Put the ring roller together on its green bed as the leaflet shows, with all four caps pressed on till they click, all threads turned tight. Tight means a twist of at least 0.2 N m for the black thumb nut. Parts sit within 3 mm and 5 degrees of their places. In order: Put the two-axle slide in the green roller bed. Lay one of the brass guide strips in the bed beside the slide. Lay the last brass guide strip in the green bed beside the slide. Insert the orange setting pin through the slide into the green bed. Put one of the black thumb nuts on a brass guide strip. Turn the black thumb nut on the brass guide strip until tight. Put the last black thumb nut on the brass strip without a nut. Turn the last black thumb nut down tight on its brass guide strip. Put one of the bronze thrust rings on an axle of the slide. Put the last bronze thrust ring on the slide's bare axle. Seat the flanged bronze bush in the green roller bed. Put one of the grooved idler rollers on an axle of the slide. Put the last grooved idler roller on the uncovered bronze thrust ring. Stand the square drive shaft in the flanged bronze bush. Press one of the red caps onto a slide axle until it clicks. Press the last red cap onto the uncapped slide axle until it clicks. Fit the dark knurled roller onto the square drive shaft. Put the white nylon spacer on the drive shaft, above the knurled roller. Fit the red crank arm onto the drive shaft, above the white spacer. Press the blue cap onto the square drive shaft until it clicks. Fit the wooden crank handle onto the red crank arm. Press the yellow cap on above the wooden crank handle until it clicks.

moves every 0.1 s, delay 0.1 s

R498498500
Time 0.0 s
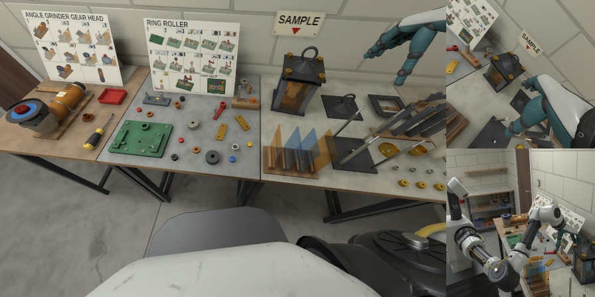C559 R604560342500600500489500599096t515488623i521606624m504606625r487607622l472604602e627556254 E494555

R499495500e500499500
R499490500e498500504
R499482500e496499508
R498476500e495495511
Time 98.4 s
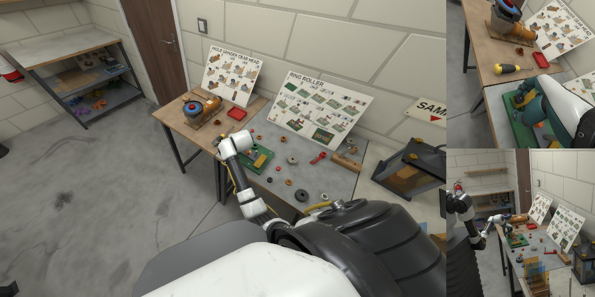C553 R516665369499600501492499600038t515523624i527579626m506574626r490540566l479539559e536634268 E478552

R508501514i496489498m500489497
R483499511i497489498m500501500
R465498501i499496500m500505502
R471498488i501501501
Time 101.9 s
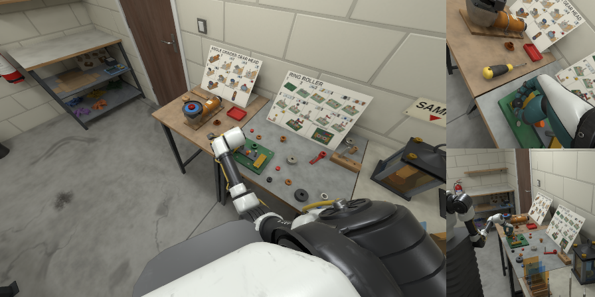C553 R514666373500600500528500596017t511530624i524562625m506563626r490540559l479540553e526631273 E478552

R500498499500529500500t509524492r500501498l500501498
R499498499500523500500i498490496r500501498
R499498499500516500500t511523492i498489496l500501499
R499498499500512499500
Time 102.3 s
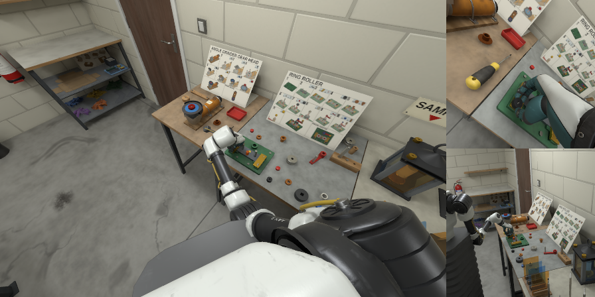C553 R514666373500600500555500583015t509531623i525562625m506561625r490542556l478541551e520629276 E478552

R499498499500511500500t514523492i497490497r499502499
R499498500500511500500
R499498500500511500500
R499498500500511500500t515523492i497489496
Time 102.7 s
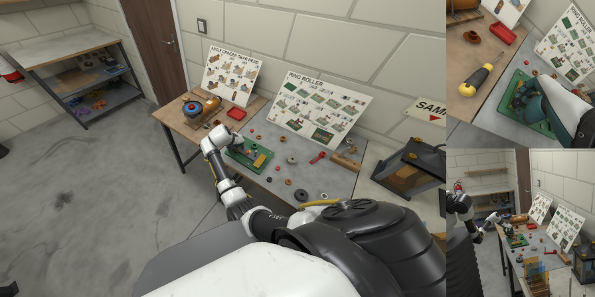C553 R514666373500600500567500574015t509531623i524563625m506561625r490543556l478542551e518628278 E478552

R498498500500511500500t516523492m499492497
R497498501500511500500
R497498502501511500500
R497498502501511500500t516523491i497486495m500496498
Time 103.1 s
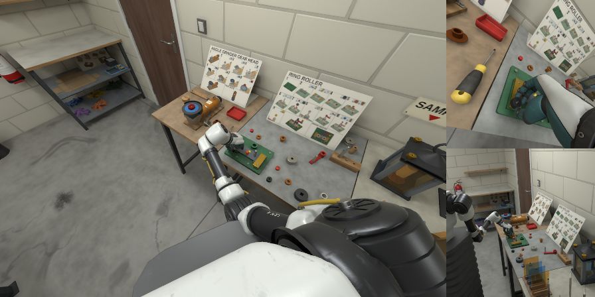C552 R514666373500600500577500564013t510532623i524563625m505557624r490543556l478542551e516626281 E478552

R498498502500512500500
R498498502500519501500
R498498503500527501500
R498498502500531500500
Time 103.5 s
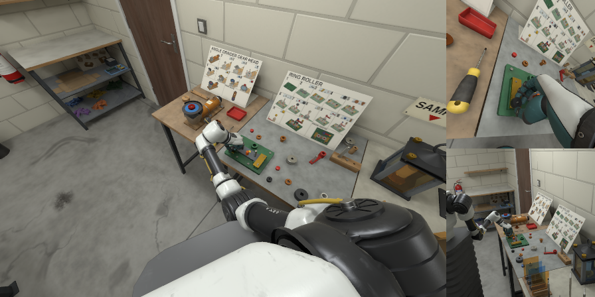C552 R514666373500600500589500545013t511532623i523564625m505557624r490543556l478542551e514622286 E478552

R498498503501531500500
R498498504501524500500
R499497505500517500500t517521492i498485495m501498500
R499497504500512500500
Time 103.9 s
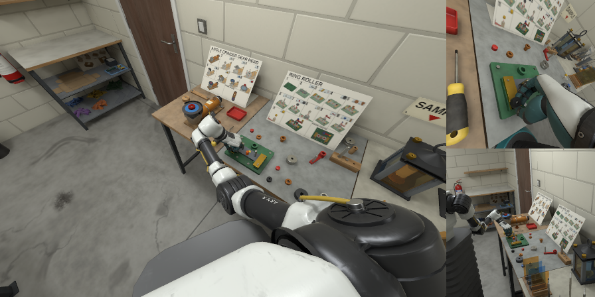C552 R514666373501600500599500511010t509535622i523564625m505555623r490543556l478542551e512616294 E478552

R499497505501511501500
R499497506501510501500
R500497506501511500500i498484494m499499499
R500497506501518500500
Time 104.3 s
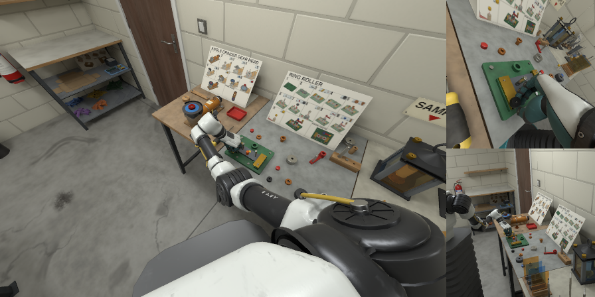C552 R514666372500600499600500496008t509536622i523563625m506555623r490543556l478542551e511613298 E478552

R500497507501524501500t518518493i498486495m500496497
R500497507501520501500t509520493i499487496m500494497
R500497506501512500500
R501497506501507500500
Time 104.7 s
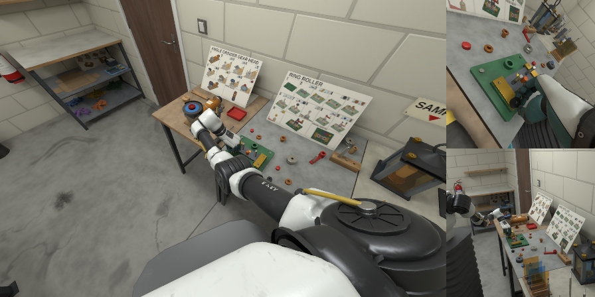C552 R514667373500600499596499471003t506539621i524562625m506553622r490543556l478542551e510606305 E478552

R501497505501506500500
R501497505501505501500
R501497505501505501500
hold
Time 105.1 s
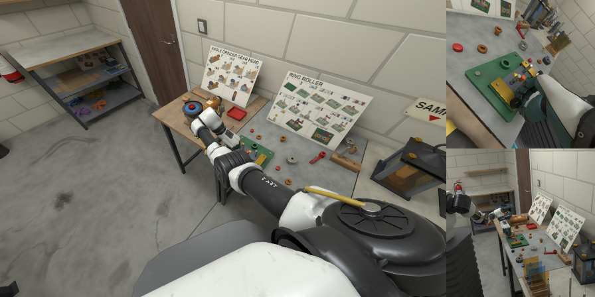C552 R514667372501600499593499463002t504540621i525561625m505553622r490543556l478542551e510603307 E478552

Rt512517494i497487496m500494498
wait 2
R500497505
R499499500500500500500
hold
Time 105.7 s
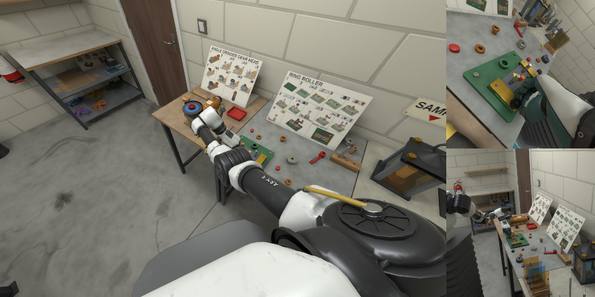C552 R514666372501600499592499461001t504540621i525560625m505552622r490543556l478542551e510603307 E478552

hold
hold
R499498499500500500500
hold
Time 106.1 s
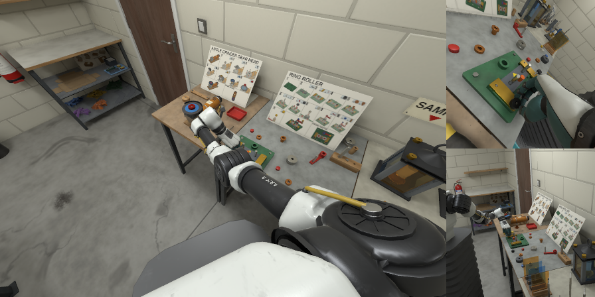C553 R514666372502600499592498461001t505540621i525560625m506552622r490543556l478542551e509603306 E478552

hold
hold
R499498499500500500500
hold
hold
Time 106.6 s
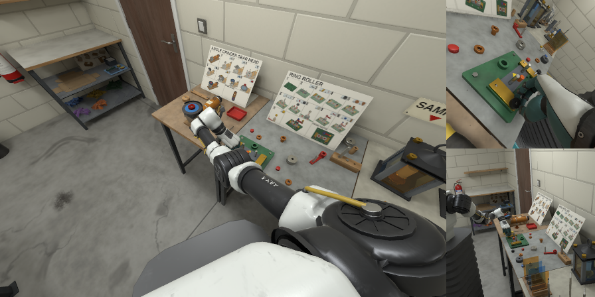C553 R514666371503600499592497461001t505540621i525561625m506552622r490543556l478542551e509603306 E478552

R500498499t512517494i497487496
R500498499500499501500m500495498
R500498501501491502500t511510497i497491497m500500499r500499502l501499501
R500498503501481503500t510496501i499500499m500510502r500499504l501499503
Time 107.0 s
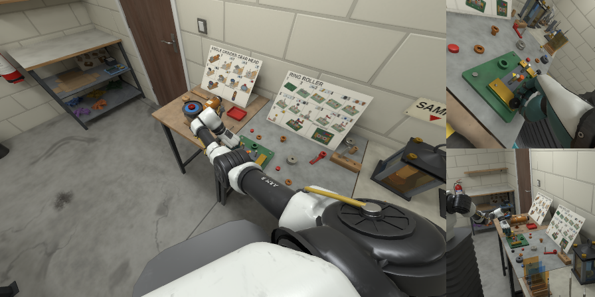C553 R514666371502600499594498465001t506540621i525561626m506552622r490543556l478542551e510605305 E478552

R500498505501474502500t509486503i500507500m500517503r501497507l501497506
R500498506501470501500t509485503i500507500m501516503r500498507l501498506
R500498506501461500500t511486502i499506500r500499505
R500499501500453500500t507493501l500500502
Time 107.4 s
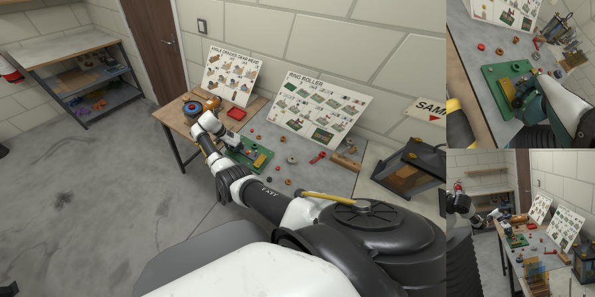C553 R514666374500600500600500506030t515524624i524569626m506569625r490540564l479539558e512615295 E478552

R499499497500447500500t501499500i499500500m500499500r500500502l500500502
R500498496500446500500t498503500i500499500m500499500
R500499497501446500500
R500498499501446500500
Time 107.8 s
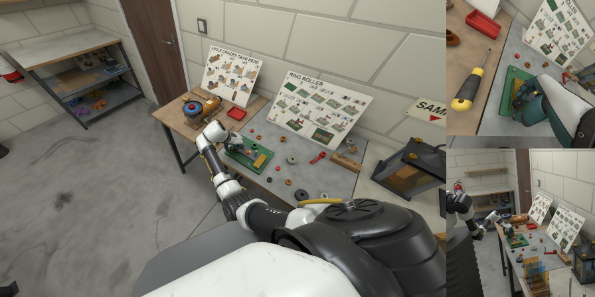C553 R514666373500600499570501571030t516524624i524569625m507569625r490540566l479539560e518627279 E478552

R500499499501446500500
R500499499501448500500
R499499499500447500500
R499498499500449500500
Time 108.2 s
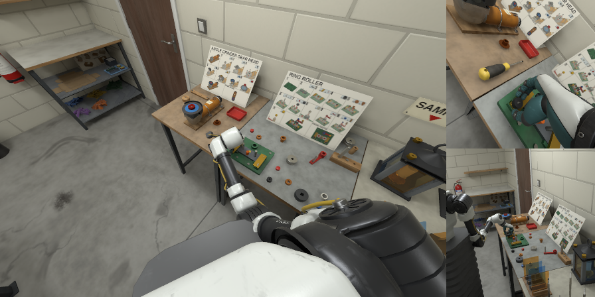C553 R514666373501600500496500600029t515525624i524569625m507569625r490540566l479539560e530632273 E478552

R499498499500456501500
R499498499500467501500
R499499499500482501500
R498499499500493501500
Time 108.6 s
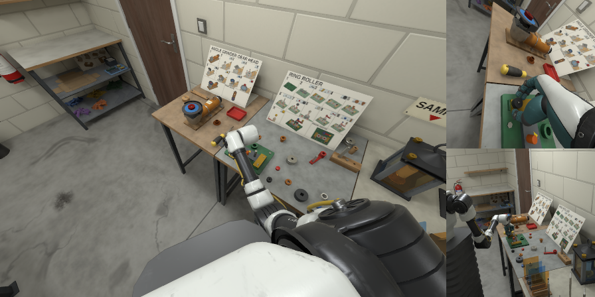C553 R513666373501600500459500591029t515525624i524569625m507569625r490540566l479539560e541632276 E478552

hold
hold
R500498499t500501500i500499500m500498500
Rt500505500i500495500m500495500
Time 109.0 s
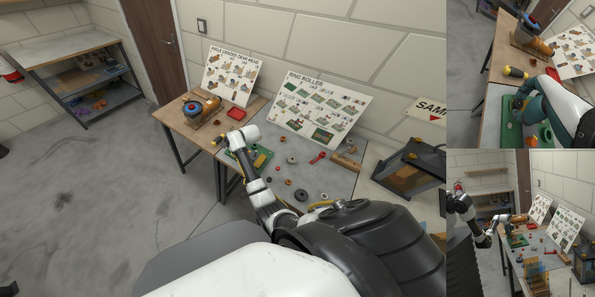C553 R513666373500600500457500591028t515525624i524568625m507568625r490540566l479539560e541632276 E478552

Ri500495500m500495500
Rt500505500i500495500m500494500
Rt499500500i500494500m500497500
Rt500506498i499497499m500497498l500500499
Rt501515495i499494497m499493496r500500497l500500498
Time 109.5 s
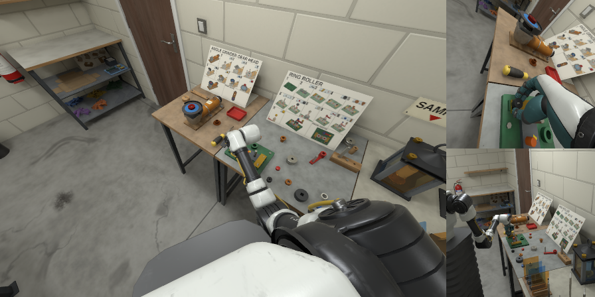C553 R513666373500600500458500591020t515528625i524563626m507563626r490540566l479539560e541632276 E478552

Rt502524492i498490496m499490495l501500497
Rt502524492m499489496r500500497
R500498499500508500500i498489497r500500497l501501497
R500498499500519500500r500500497
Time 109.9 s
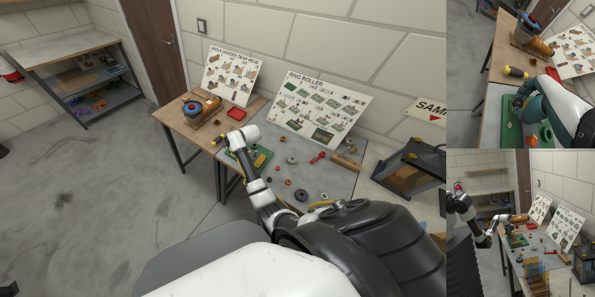C553 R513666373500600500461500592017t515531624i524563625m506563625r490540562l479539556e541632275 E478552

R500499500500527500500t503522492i498488496m500489495r500500497l500500498
R500499500500530499500r500500497l500500498
R500498499500531499500
R501498499500531499500t509523492i498490497m499487495r500501498l500501498
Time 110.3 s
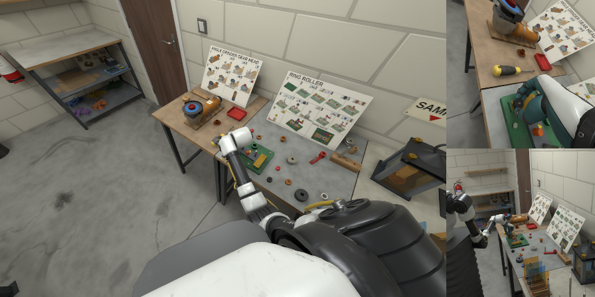C553 R514666373500600500499500600017t509531623i524562625m506564625r490540559l479540553e532633273 E478552

R501498499500525500500
R499498499500518500500t512522492i497489496m500489495r500501498l500501498
R499498499500513499500
R499498499500511499500t514523492r500501499l500501499
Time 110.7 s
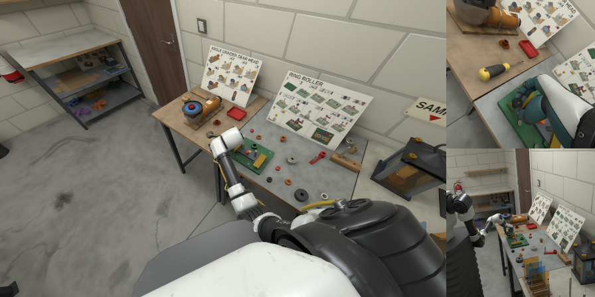C553 R514666373500600500528500596016t509531623i524562625m507562625r490541557l478541551e526631273 E478552

R499498499500510499500
R500498499500510500500
R500498499500510500500t513523492r499502499
R499498499500510500500
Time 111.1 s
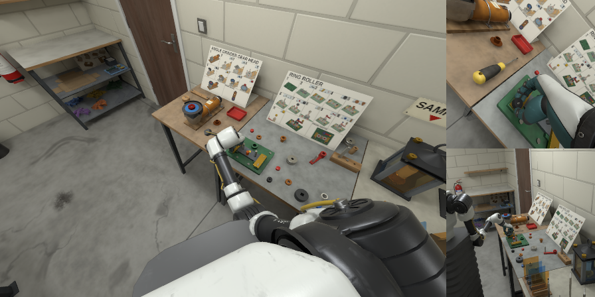C553 R514666373500600500539500592016t512531624i524563625m507561624r490542556l478542551e524631274 E478552

R498498499500510500500
R498498499500511500500t513524492i498487496m499492497
R498498500500511500500
R498498500500511500500
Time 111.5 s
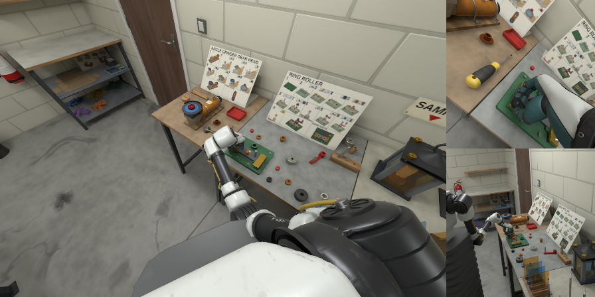C553 R514666373501600500551500586015t512531624i524563625m506560624r490543556l478542551e521630275 E478552

R498499500500515500500
R498499500500523500500t515523491i497486495
R497498501500524500500
R496498502501519501500t516522491i497485494m500497499
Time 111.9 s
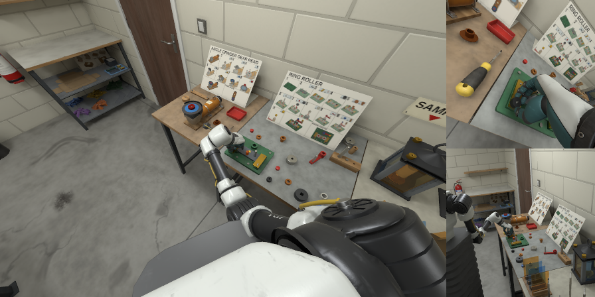C552 R514666373501600499574500568012t511533623i524563625m506557623r490543556l478542551e518627279 E478552

R496498502501513501500
R496498503501511501500
R496498503500511500500
R496498503500511500500
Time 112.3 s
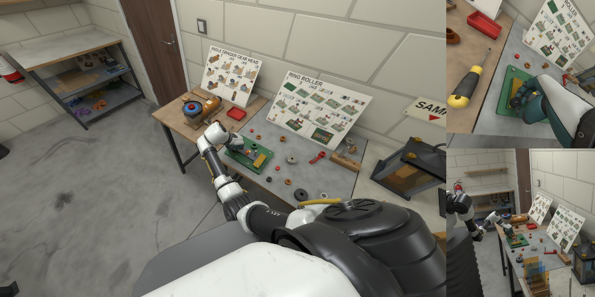C552 R514666373501600499583500555011t510534623i524564625m506556623r490543556l478542551e516625282 E478552

R496498504500516501500t517521492i497484494
R496497504501523501500
R496497505501529501500t516519492m500497498
R496497506501531500500t507520493i498486496m500495498
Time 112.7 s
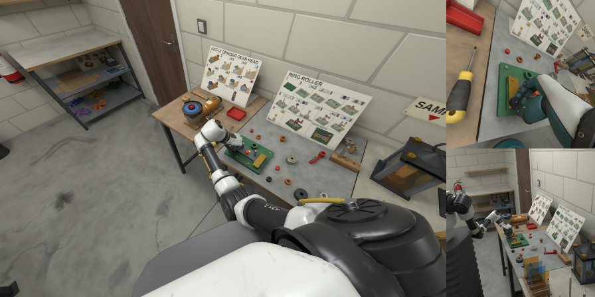C552 R514667373500600500596500526006t508537622i524562625m506553622r490543556l478542551e513621288 E478552

R496497506501532500500
R497497505500531500500
R497497505500527501500
R497497505501522501500t513517495i497487496m499494498
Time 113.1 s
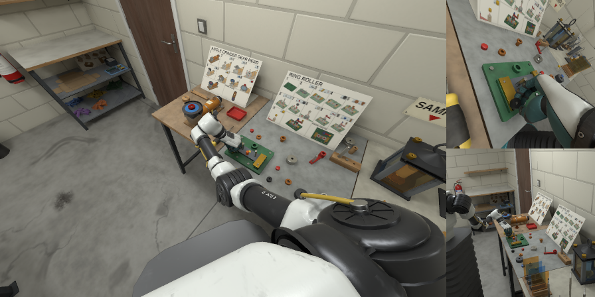C552 R514667373501600499600499491002t503540621i525560625m506554622r490543556l478542551e511612299 E478552

R497497504501514501500
R498497504
R498497504500502501500t514517494i496486495m500493497
hold
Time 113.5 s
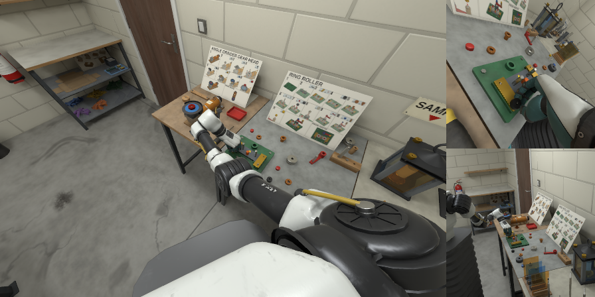C552 R514666372501600499598499478000t503542621i525560625m506553623r490543556l478542551e510609302 E478552

hold
R499499500500500500500
hold
hold
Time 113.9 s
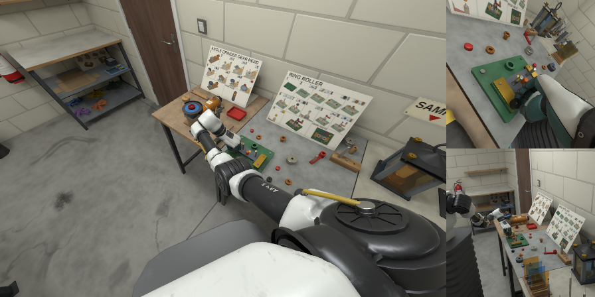C552 R514666372502600499597498478000t504542621i524560625m506552622r490543556l478542551e510609302 E478552

hold
R499499499500500500500
hold
hold
Rt512516494m500496498
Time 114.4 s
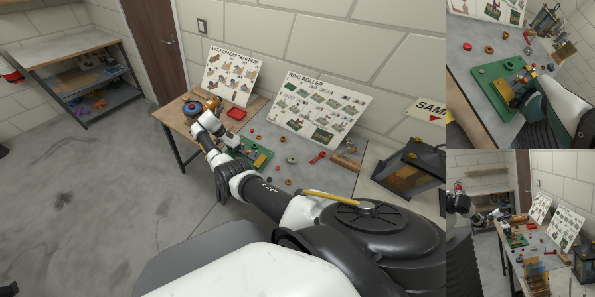C553 R514666371503600499597497477000t504542621i524560625m506552623r490543556l478542551e510609301 E478552

R500498499500500500500i498486496
hold
Rm499496498
R498499500t511514494i497487495
Rt509511495
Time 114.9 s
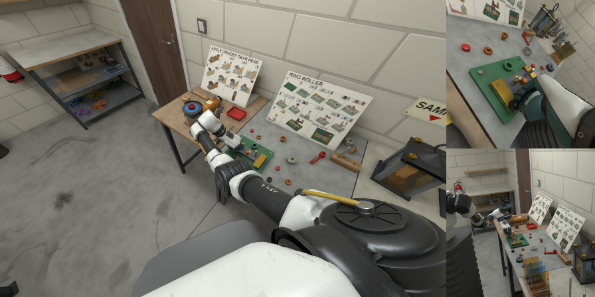C553 R515666371503600499597496477000t508546620i524555625m506555624r490543556l478542551e510609301 E478552

hold
Rt509510495
R496499502501490503500t509505497i497493497m500496498r500499501l500500501
R496498504501478504500t508491501i499502499m500506500r500497503
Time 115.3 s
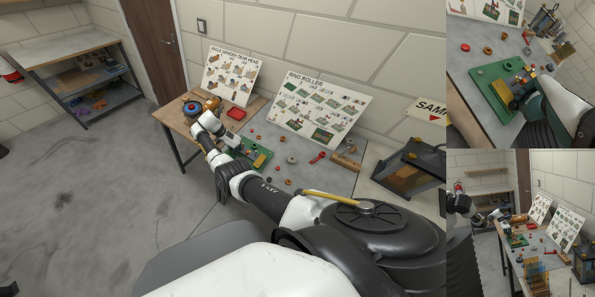C553 R515666371503600499598497480000t508547619i524556625m506556624r490543556l478542551e510610300 E478552

R495497505500470503500t507478504i500510500m500514502r500498505l501498504
R494497507500465502500t506474505i500512500m500515502r500498509l501497507
R494500506500456501500t508473507i500511501m500509502l501498506
R497504503500446500500t510479505i500505500m500503500r500500504
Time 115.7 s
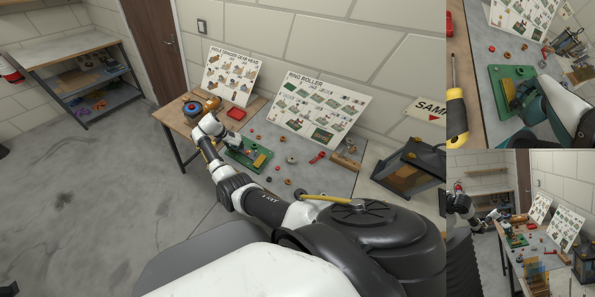C552 R514666374500600500596501527030t513524623i524568625m506571626r490540565l479539558e513619290 E478552

R500501500500441500500t504494502i500501500l500500502
R501499498500439500500t500503500m501499500
R501498497501440500500t498507500m501499500
R500498498501440500500
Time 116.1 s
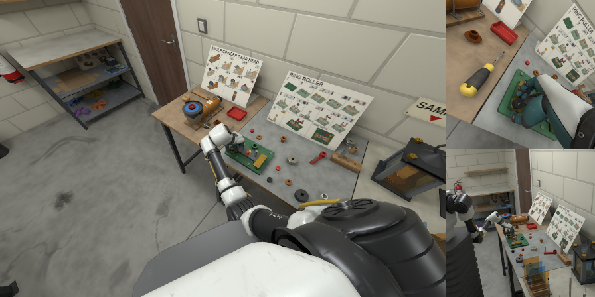C553 R514666373500600499537501593033t516522624i524569625m507570626r490540566l478539560e522630275 E478552

R499498499501441501500t499503500i500499500
R498498500501442501500
R498498499501450501500t500501500
R499498499501461501500t500501500
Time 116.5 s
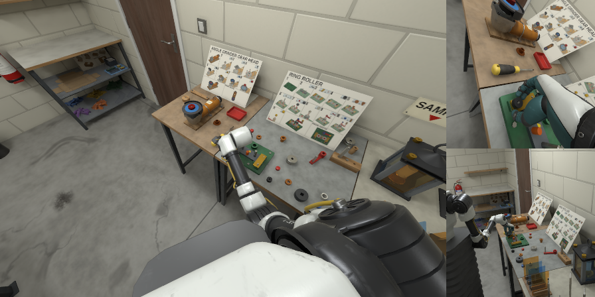C553 R514666373501600500466500594030t515524624i524569625m507569626r490540566l478539560e537633274 E478552

R499498499500477501500
hold
hold
hold
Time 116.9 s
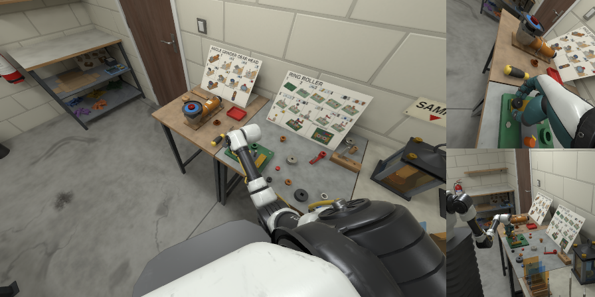C553 R513666373500600500454500589030t515524624i524568625m507569626r490540566l478539560e542632277 E478552

hold
Rt500505500i500496500m500494500
hold
Rt500505500i500496500m500494499
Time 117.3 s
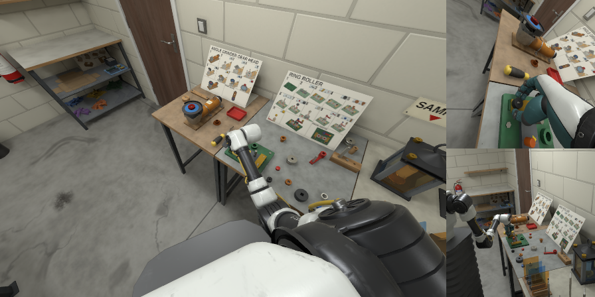C553 R513666373500600500454500589022t515528624i524566625m507565626r490540566l478539560e542632277 E478552

Rt500504500i500496500m500494499
Rt500501500i499500500m499499500
Rt500509497i499496499m499495498r500500499l501500499
Rt501518494i498492497m499491496r500500497l501500497
Rt502524491i498489496m500488494
R499498499501506500500m500489495r500500497l501500497
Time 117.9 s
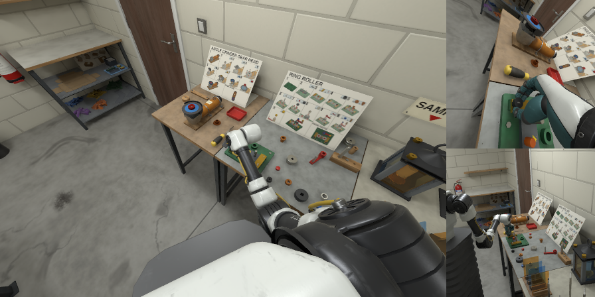C553 R513666373500600499454500589018t515531624i523564625m506563625r490540563l479539557e542632277 E478552

R499498499501517500500i499489497m499488495r500500497l501501497
R499498499500525499500
R499498499500529499500r500500497l500500498
R500498499500529499500t506523492l500500498
